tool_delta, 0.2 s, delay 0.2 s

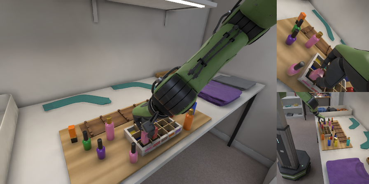R 34 318 333, 16 98 12, -63 1 78, 17, tips 15 24 124, 16 69 125, 6 43 74, -10 41 66. Base. Camera 418, 2 45 89, 100 -3 0

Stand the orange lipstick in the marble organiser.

R523501462494501491501t500500500i500500500m500500500r500500500 B500500500
